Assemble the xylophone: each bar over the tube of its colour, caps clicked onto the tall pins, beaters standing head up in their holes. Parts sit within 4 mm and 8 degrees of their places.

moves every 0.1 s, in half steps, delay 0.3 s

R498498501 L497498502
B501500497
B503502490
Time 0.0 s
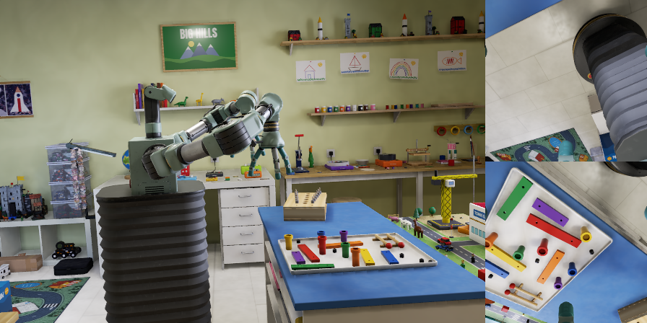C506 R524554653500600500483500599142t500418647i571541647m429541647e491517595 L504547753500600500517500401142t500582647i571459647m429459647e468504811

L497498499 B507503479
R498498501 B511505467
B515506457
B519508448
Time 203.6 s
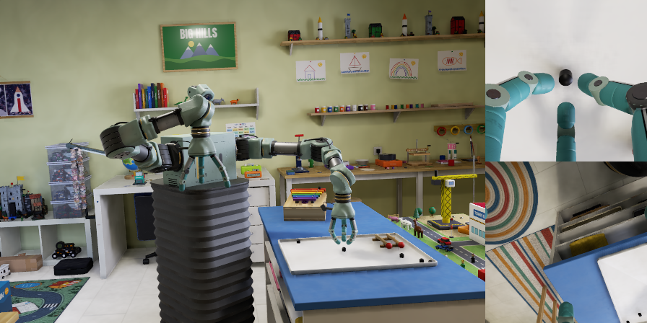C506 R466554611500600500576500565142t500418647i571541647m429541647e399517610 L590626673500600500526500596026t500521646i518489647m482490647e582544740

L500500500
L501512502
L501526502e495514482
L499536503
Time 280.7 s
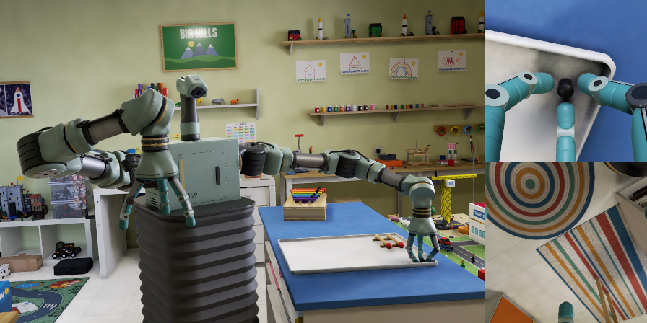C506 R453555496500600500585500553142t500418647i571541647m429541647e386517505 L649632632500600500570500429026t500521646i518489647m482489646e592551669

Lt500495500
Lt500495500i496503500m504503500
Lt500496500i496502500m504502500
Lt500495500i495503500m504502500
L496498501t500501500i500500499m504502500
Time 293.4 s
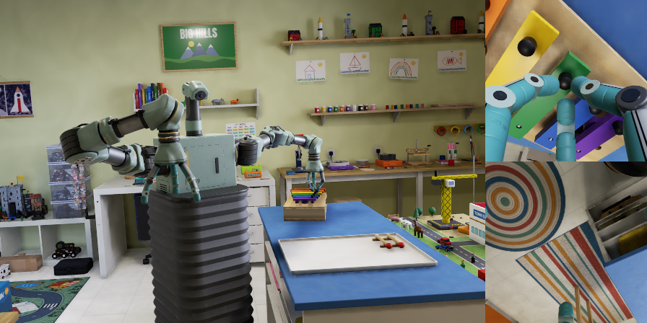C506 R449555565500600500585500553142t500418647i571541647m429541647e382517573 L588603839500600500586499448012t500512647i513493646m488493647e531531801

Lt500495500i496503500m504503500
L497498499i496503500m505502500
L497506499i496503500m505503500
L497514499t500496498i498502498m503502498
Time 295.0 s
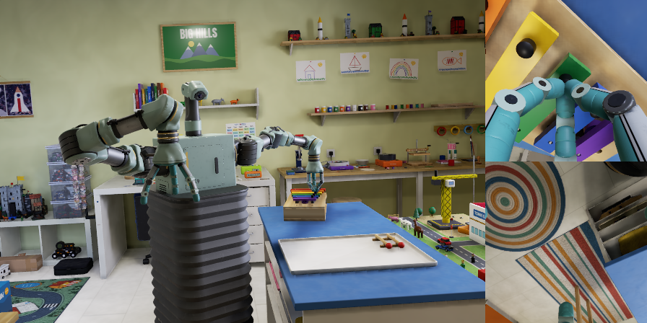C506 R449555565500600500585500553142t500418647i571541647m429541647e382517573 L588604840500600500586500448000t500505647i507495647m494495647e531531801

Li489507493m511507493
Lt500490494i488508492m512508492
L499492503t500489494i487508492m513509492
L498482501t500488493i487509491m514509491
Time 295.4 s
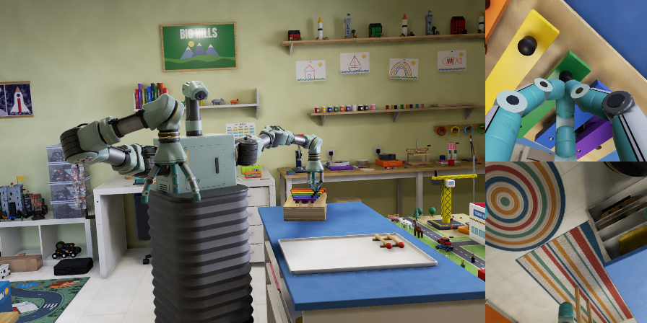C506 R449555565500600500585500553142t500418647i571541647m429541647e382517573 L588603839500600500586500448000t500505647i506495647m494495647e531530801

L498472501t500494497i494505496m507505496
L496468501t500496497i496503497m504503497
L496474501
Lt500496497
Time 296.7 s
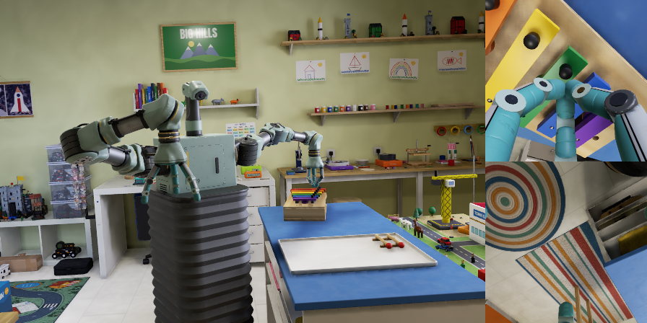C506 R449555565500600500585500553142t500418647i571541647m429541647e383517572 L588598840500600500586500449000t500506647i507495647m493496647e531527800

B537472565
B541469572
Lt500496498 B543468575
B542469574
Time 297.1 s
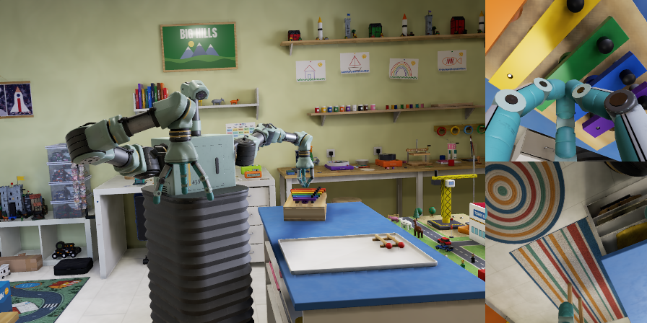C506 R463554555500600500578500563142t500418647i571541647m429541647e399517550 L568599844500600500591500459000t500506647i507495647m493495647e514527797

B539472569
B533476560
B526481547
B517487531
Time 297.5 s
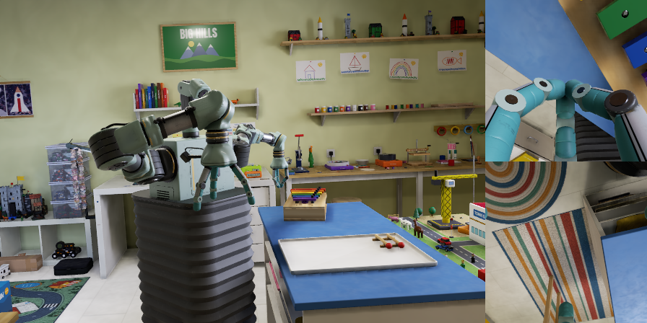C506 R491555538500600500563500578142t500418647i571541647m429541647e430517522 L534598843500600500598500479000t500506647i507495647m493495647e491527787

B508494514
Li496502498
hold
hold
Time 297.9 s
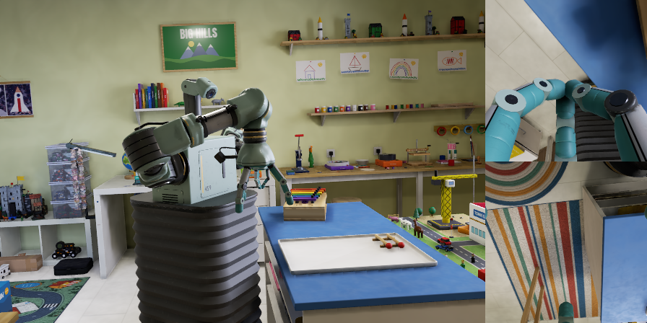C506 R509555532500600500553500585142t500418647i571541647m429541647e446517511 L515598841500600500600500491000t500506647i507495647m493495647e481527781

hold
hold
Lt500497498
hold
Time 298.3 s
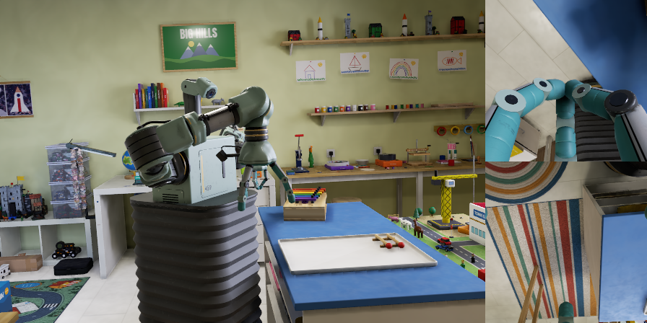C506 R509554534500600500553500585142t500418647i571541647m429541647e446517512 L515599842500600500600500491000t500506647i507495647m493495647e481527781

hold
Li496503498m504502498
L497498499
hold
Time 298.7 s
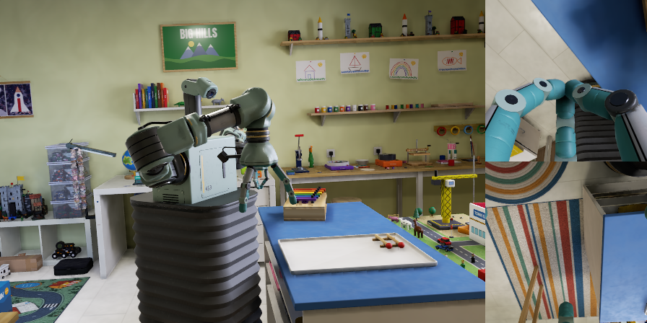C506 R509555533500600500553500585142t500418647i571541647m429541647e446517512 L515598841500600500600500491000t500507647i507495647m493495647e481527781

hold
L509498482t500498498i497502498m502501498
L525502462500502500500t500506499i504498499m495497499
L545506431500504500500t500516500i512493500m487492500
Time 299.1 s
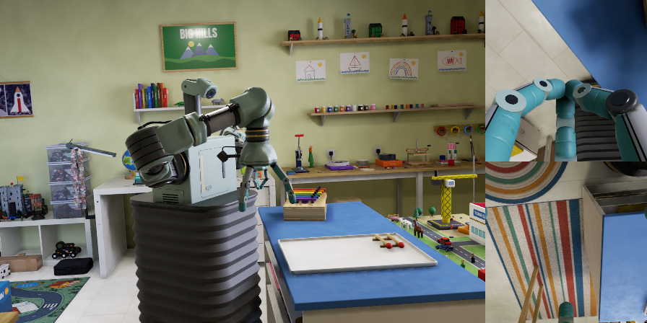C506 R509555533500600500553500585142t500418647i571541647m429541647e446517512 L515598841500600500600500491000t500507647i507495647m493495647e481527781

L561508408500508500500t500519500i515491500m484490500
L571510391501514502500i512493501m487493501
L577510385499520503500e498482497
L578510384501526504500t500502500m498499500e512488499
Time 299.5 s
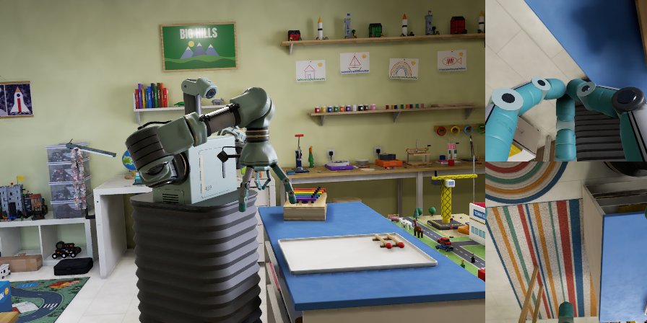C506 R509555533500600500553500585142t500418647i571541647m429541647e446517512 L520599834500600500599500490015t500516646i513492646m487491646e477524780

L580510383501530504500
L578512384501532504500t500499500
L578512384501532504500m500501500
L578512384501532504500e555496503
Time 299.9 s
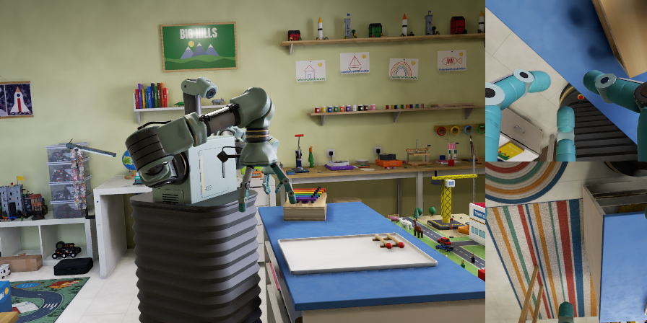C506 R509555533500600500553500585142t500418647i571541647m429541647e446517512 L533601816498600501598502478036t500527646i522487647m478486646e478521780

L578510384501532504500m501501500e565502504
L577510382501532504500e572506502
L577510385501532504500e582508500
L578512384502534503500e590512497
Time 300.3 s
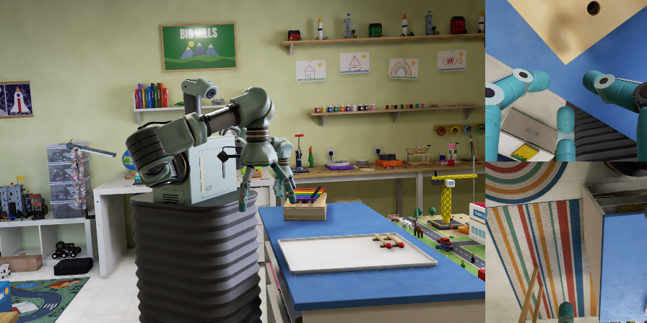C506 R509555533500600500553500585142t500418647i571541647m429541647e446517512 L546604796495600503592506460036t500526646i522487647m478487646e487520780

L578510384503534505500e599516493
L577510382503534505500e606522489
L577510382503532505500e610530484
L576512383502532503500
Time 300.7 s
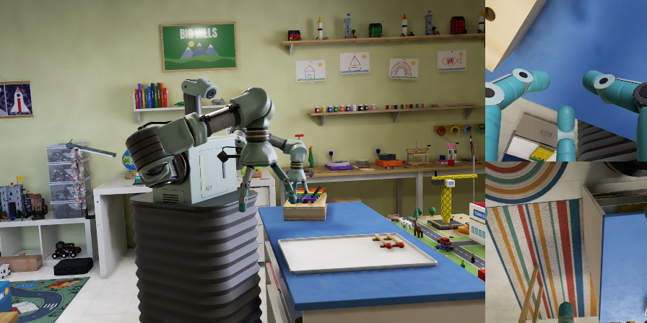C506 R509555533500600500553500585142t500418647i571541647m429541647e446517512 L560606777493600505582509444035t500526646i522487647m479487646e501521780

L576512383504532502500
L577512385504532502500
L578510384504532502500
L577510382504532502500
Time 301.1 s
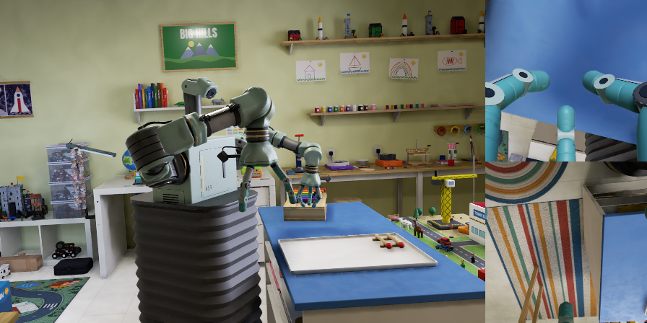C506 R509555533500600500553500585142t500418647i571541647m429541647e446517512 L573608758491599509570512430035t500526646i522487647m479487646e519526777

L577510382504532502500
L576510383504534502500
L576510383504532502500
L576510383504532502500
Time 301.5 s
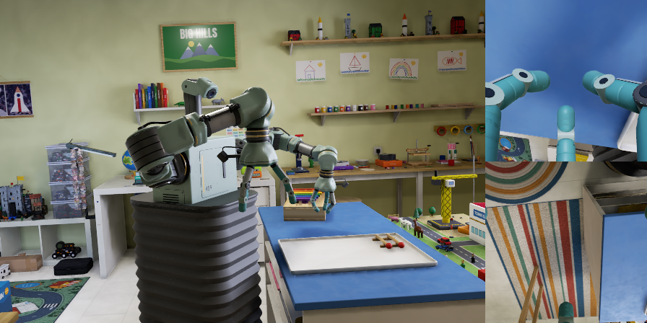C506 R509555533500600500553500585142t500418647i571541647m429541647e446517512 L588611736492599513553516417035t500526646i522487647m479487646e537536769

L577510382506532501500e602562397
L578510384506534501500
L578510384507534500500
L577510385507532500500
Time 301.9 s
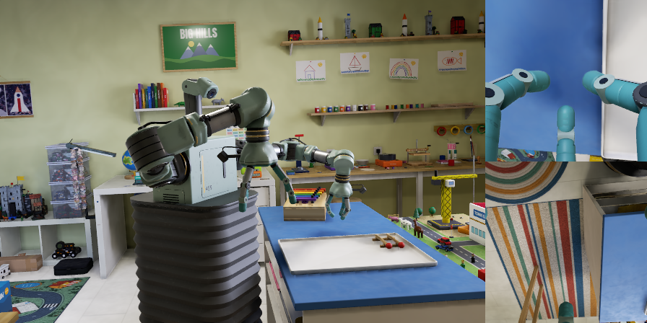C506 R509555533500600500553500585142t500418647i571541647m429541647e446517512 L599613719492598516539518410035t500526646i522487647m479487646e554549755

L576510383506532501500
L576510383504528499500e571506365
L576510383504524499500e562500359
L575512386503518498500e552492356
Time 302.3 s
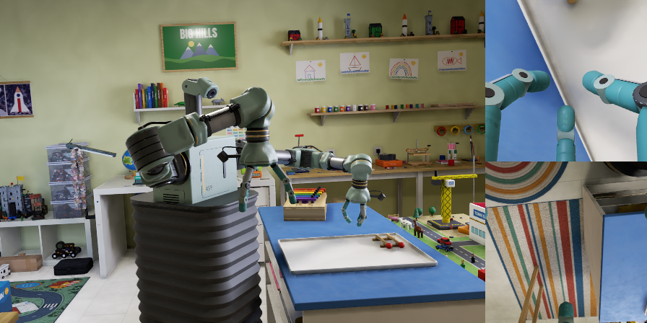C506 R509555533500600500553500585142t500418647i571541647m429541647e446517512 L613615700495598521521522405035t500526646i522487647m479487646e568554735

L571514394502514499500
L556522419
L536526446
L516522474
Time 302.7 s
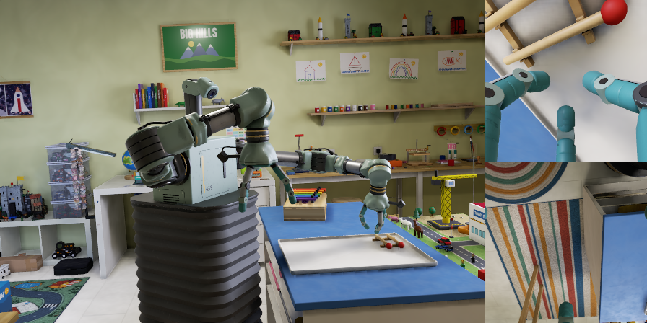C506 R509555533500600500553500585142t500418647i571541647m429541647e446517512 L627618678498597524507524403035t500526646i522487647m479487646e577553712

hold
hold
hold
hold
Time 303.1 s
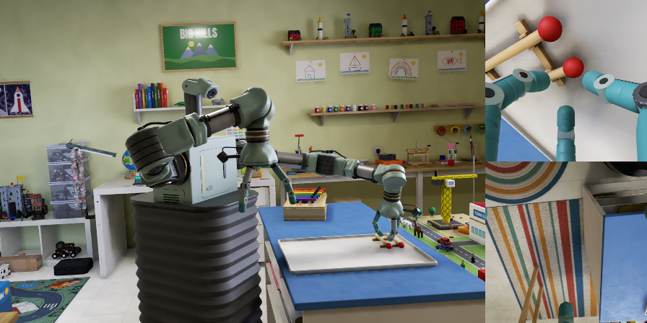C506 R509555533500600500553500585142t500418647i571541647m429541647e445517512 L632622671498597524505525403035t500526646i522487647m479487646e579555701

hold
L496506501
L494514502
L495528503
L495534503
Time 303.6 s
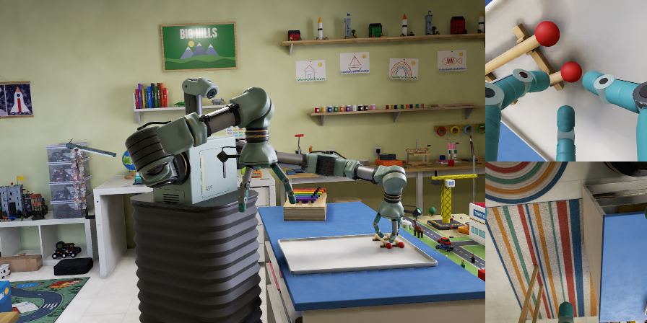C506 R509555533500600500553500585142t500418647i571541647m429541647e445517512 L632623671498597524505524403035t500526646i522487647m479487646e579555701

L497538502
L496532501
L497520499
hold
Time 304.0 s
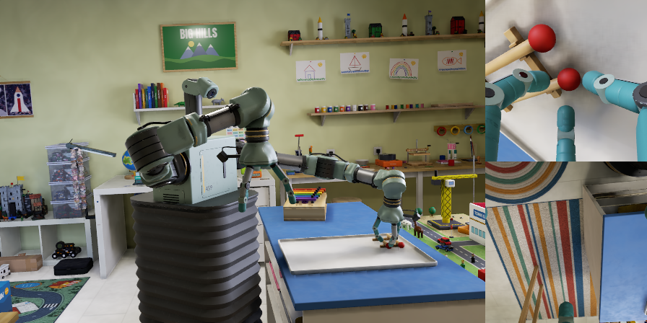C506 R509555533500600500553500585142t500418647i571541647m429541647e445517512 L632628671498597524505524403035t500526646i522487647m479487646e578558701

L497500499
Lt500497500i496503500m503502500
Lt500496501
Li495503500m504502501
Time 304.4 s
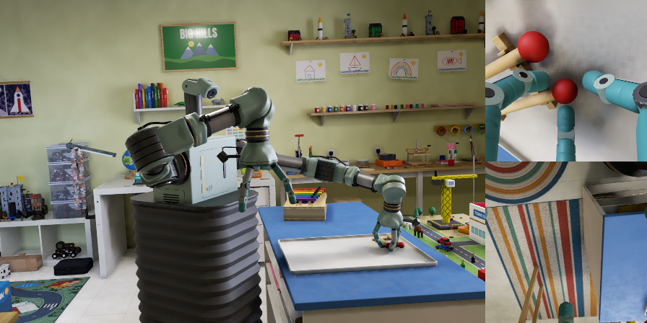C506 R509555533500600500553500585142t500418647i571541647m429541647e445517512 L632631671498597524505524403035t500526646i522487647m479487646e578560700

Lt500496500i495503500m504502500
Lt500495500i495503500m504502500
Lt500495500i499500500m505503500
Lt500495500i500500499m504503500
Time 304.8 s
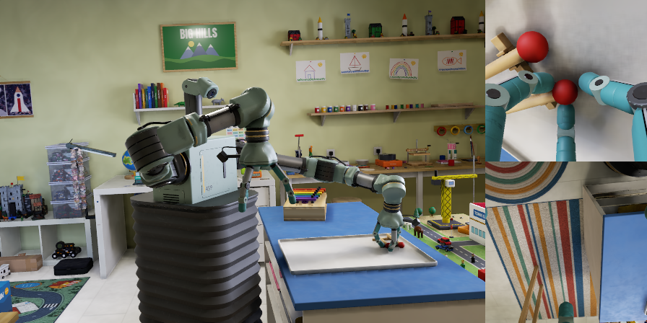C506 R509555533500600500553500585142t500418647i571541647m429541647e445517512 L632631671498597524505524403026t500521647i517490647m482489647e578560700

Lt500500499m504503500
Lt500496498i493505497m504503497
Lt500492496i486508494m510506494
Lt500489495i485508493m511506493
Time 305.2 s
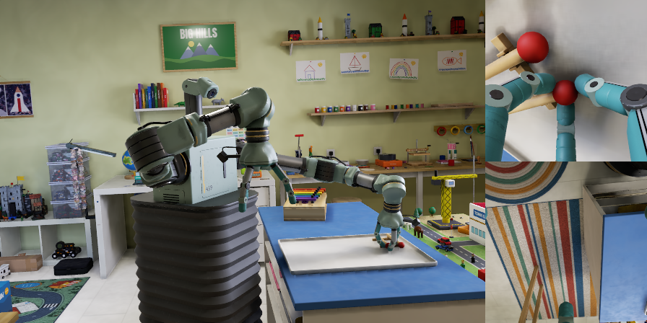C506 R509555533500600500553500585142t500418647i571541647m429541647e445517512 L632631671498597524505524403021t500518647i517490647m486491647e578560700

Lt500490496
hold
Li486508493m511505494
hold
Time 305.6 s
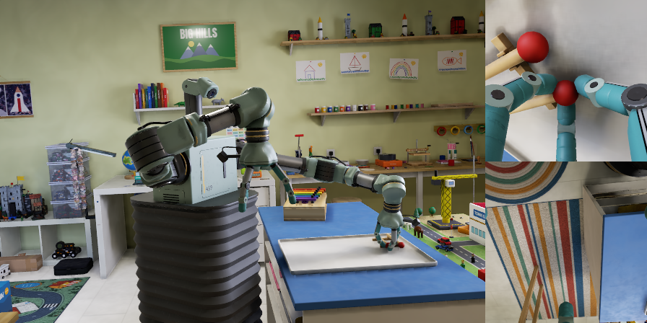C506 R509555533500600500553500585142t500418647i571541647m429541647e445517512 L632631671498597524505524403018t500517646i516491647m487492646e578560700

Lt500490496m512506494
Li485509493
L497486502t500490495i485509492m512506493
L497466502t500489495m513506493
L489446522498500497500i484510492
L475434553494498494500i484510491m513507493
L461434589487492492500
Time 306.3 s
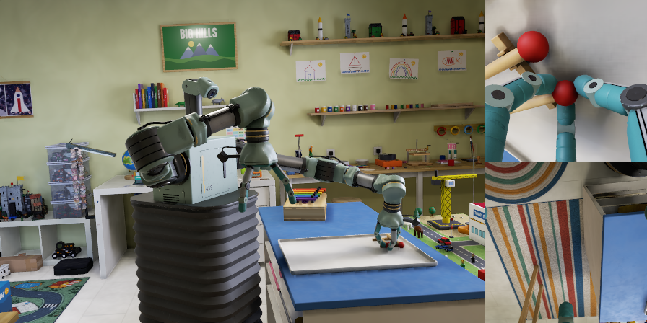C506 R509555533500600500553500585142t500418647i571541647m429541647e445517512 L632629671498597524505524403017t500517646i516491647m487492646e578559701

L453438609479486487500m514507492
L449446617473482485500t500488494i482511490m515508491
L449452614469480480500
L450456609467480479500m515507491
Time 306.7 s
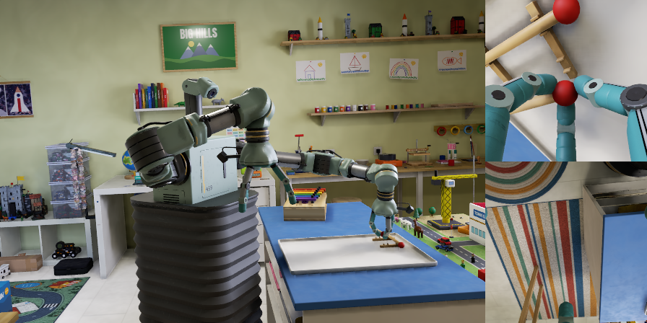C506 R509555533500600500553500585142t500418647i571541647m429541647e445517512 L626618685503599517511516402017t500517646i515491647m487492646e575554720

L451456603465480478500
L453456602465480478500
L453456602464480476500
L453456602464478476500
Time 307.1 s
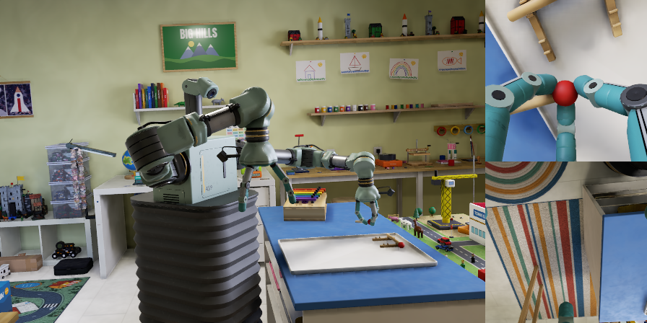C506 R509555533500600500553500585142t500418647i571541647m429541647e446517512 L619611702515599498523495403017t500516646i515491647m487492646e560550748

L453456602464478476500
L453456602464478479500
L453458602464480479500
L453458602464480476500e372444550
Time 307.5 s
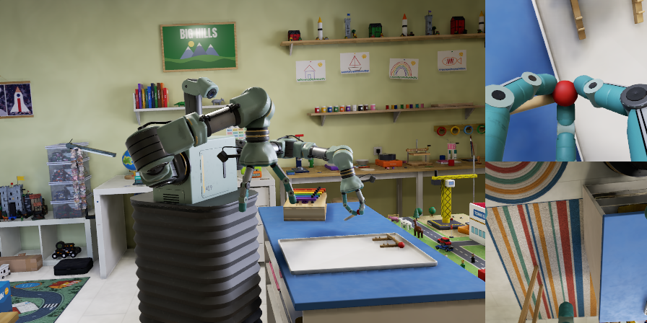C506 R509555533500600500553500585142t500418647i571541647m429541647e446517512 L613605717527595483531475408017t500516646i515491647m487492646e540538767

L453458602464480476500e372466543
L453458602464478476500e373492538
L453460602464478476500e379518531
L453460602464478476500e378542527
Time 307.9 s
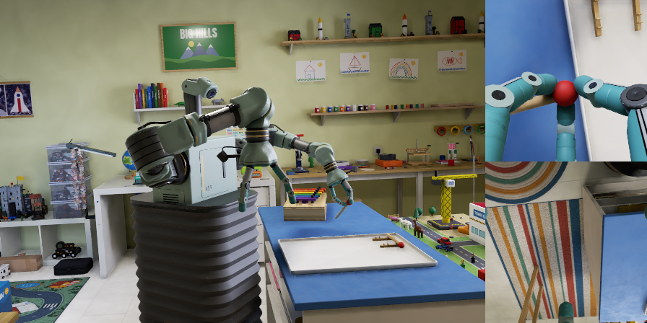C506 R509555533500600500553500585142t500418647i571541647m429541647e446517512 L605598736544584467537450422017t500516646i515491647m487492646e518526777

L452462600464480476500
L452460600464480476500
L452462597465480478500
L454460599465480478500
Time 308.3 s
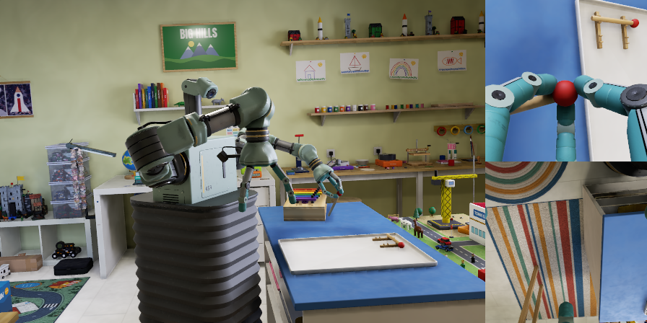C506 R509555533500600500553500585142t500418647i571541647m429541647e446517512 L599592751557571459538433437017t500516646i515491647m487492646e497531782

L454460599465480478500i483512490m515506492
L452460600464480476500
L452462600464478476500
L451460603465480478500
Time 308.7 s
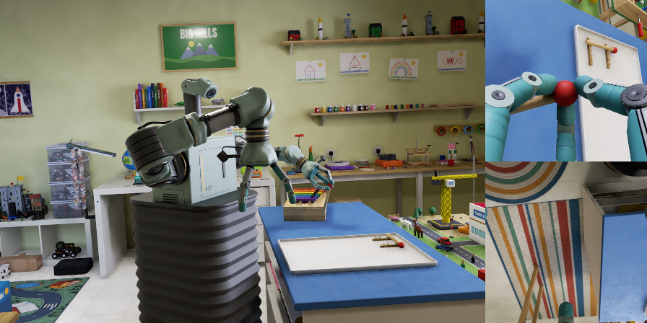C506 R509555533500600500553500585142t500418647i571541647m429541647e446517512 L592585767570554454535417456017t500516646i515491647m487492646e482544782

L451460606468480478500
L450462611473484482500
L447470614480488485500
L454486599487492492500
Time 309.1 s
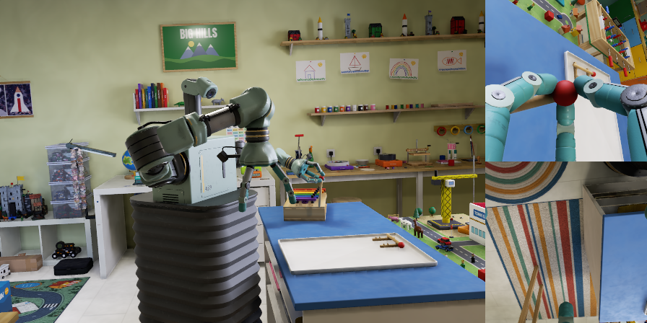C506 R509555533500600500553500585142t500418647i571541647m429541647e446517512 L585578785582534454527406478017t500516646i516491647m487492646e474554780

L467510568
L483522536
hold
hold
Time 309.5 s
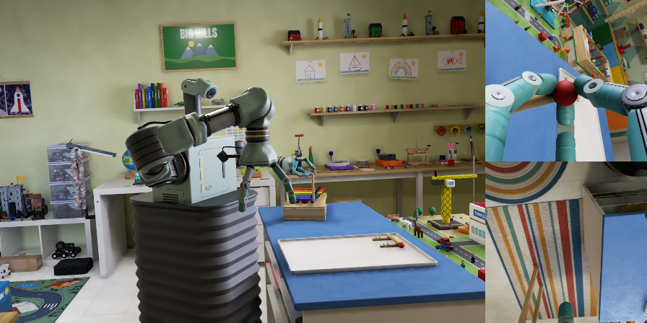C506 R509555533500600500553500585142t500418647i571541647m429541647e446517512 L578576802586524456522403489017t500516646i516491647m487492646e476557780

hold
hold
L496506498
L498514497
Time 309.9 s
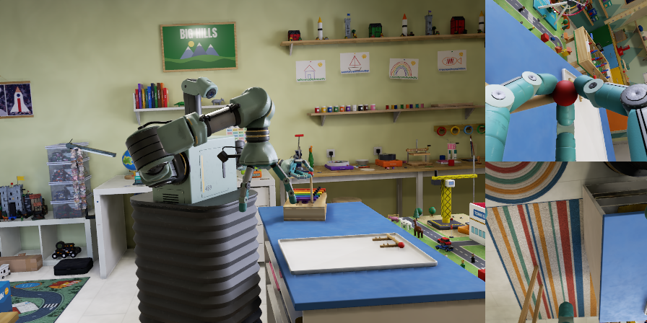C506 R509555533500600500553500585142t500418647i571541647m429541647e446517512 L577578803586524456522403489017t500516646i516491647m487492646e477558780

L499516496t501488494i482511489
L499514498
L497512499
L497512499
hold
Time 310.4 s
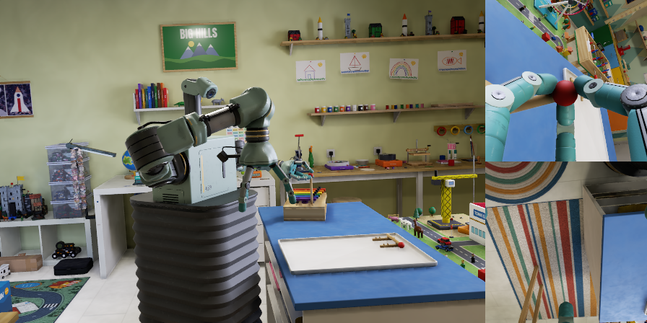C506 R509555533500600500553500585142t500418647i571541647m429541647e446517512 L577581803586524456522403489017t500516646i516491647m487492646e477559780

hold
L497498499
hold
hold
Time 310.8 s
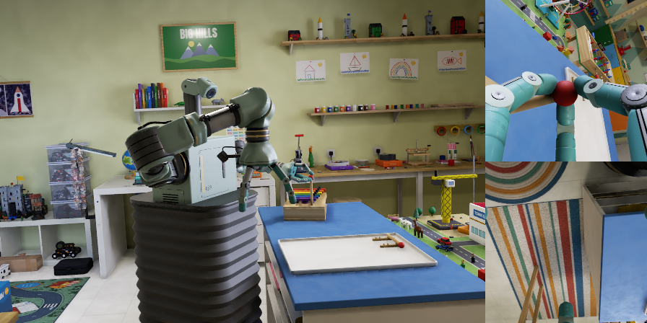C506 R509555533500600500553500585142t500418647i571541647m429541647e446517512 L577583803586524456522403489017t500516646i516491647m487492646e477560779

L497510499
L497524499
L499540498
L501546497
L501546497
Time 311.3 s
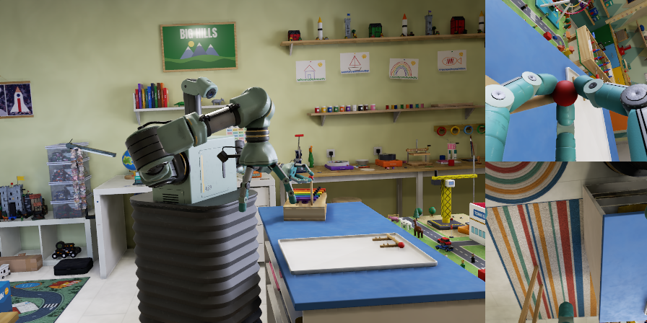C506 R509555533500600500553500585142t500418647i571541647m429541647e446517512 L577585803586525456522403489017t500516646i516491647m487492646e478561779

L500542500
L499534498
L499526498
L499514498
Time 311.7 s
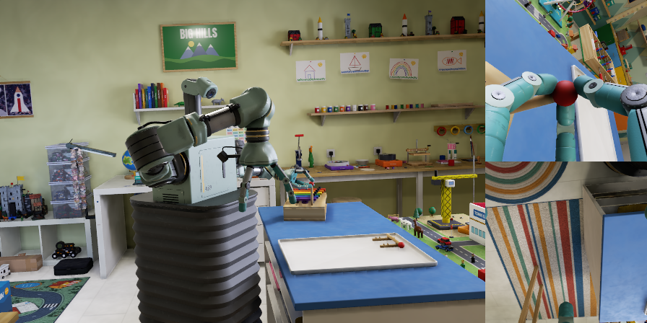C506 R509555533500600500553500585142t500418647i571541647m429541647e446517512 L578593803586524456522403489017t500516646i516491647m487492646e480566778

hold
hold
hold
Lt501491496i486508493m511505495
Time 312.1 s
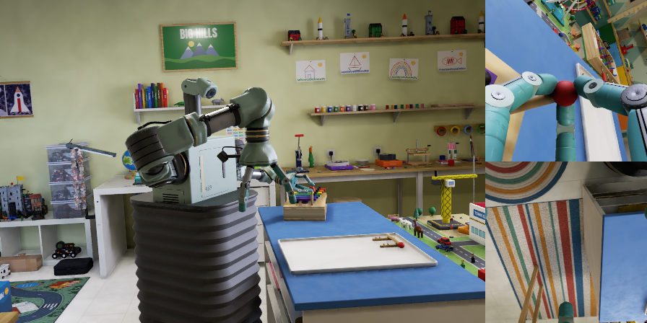C506 R509555533500600500553500585142t500418647i571541647m429541647e446517512 L578596803586525456522403489017t500516646i515491647m487492646e481568778

Lt500497499i495503498m504502499
Lt500501500i501500500m499500500
Lt500502500i502499500m498499500
Lt500503499i502499499m497498499
Lt500504500i503498500m497498500
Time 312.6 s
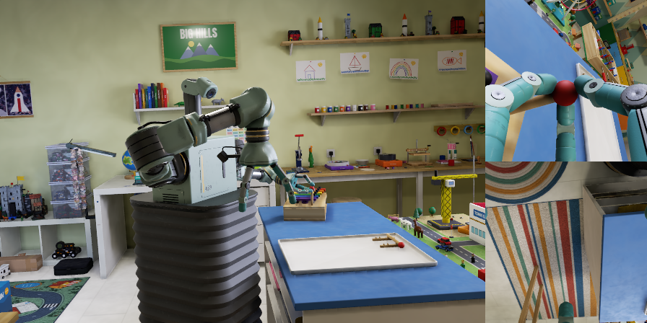C506 R509555533500600500553500585142t500418647i571541647m429541647e446517512 L578597803586525456522403489019t500518647i516491647m486492646e481568778

Lt500507500i506496500m493496500
Li505497500
Lt500504500
hold
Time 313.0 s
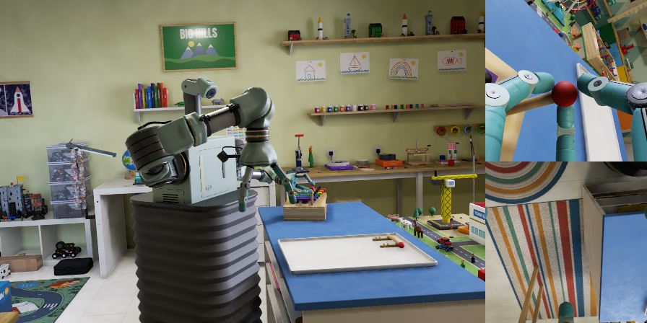C506 R509555533500600500553500585142t500418647i571541647m429541647e446517512 L578596803586525456522403489028t500522646i520489647m482489646e481568778

L496496501m498499501
L486492505
L475484510
L461468517
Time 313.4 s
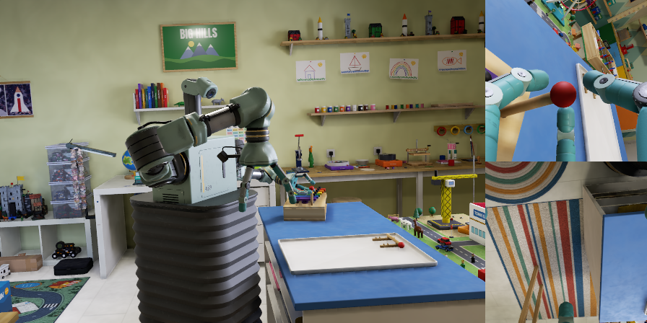C506 R509555533500600500553500585142t500418647i571541647m429541647e446517512 L578596803586525456522403489037t500526646i523487647m478487646e481568778

L456454520
L461450517
L475456510
L488472503
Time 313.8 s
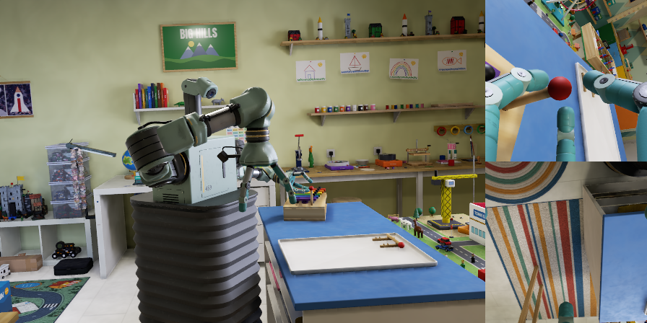C506 R509555533500600500553500585142t500418647i571541647m429541647e446517512 L573593805586525456522403489037t500526646i523487647m477486647e478565778

hold
L497494499499500498500
hold
hold
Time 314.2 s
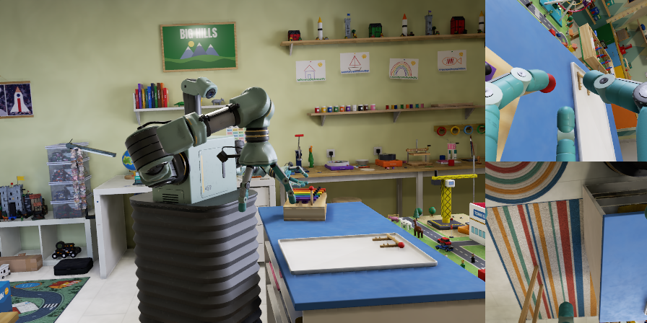C506 R509555533500600500553500585142t500418647i571541647m429541647e446517512 L570588806586525456522403489037t500526646i523487647m477486647e476562779

hold
L497494499
L497474499
L500454493i499501499m501501499
L519446463503502501500t500496499i495503498m506504498
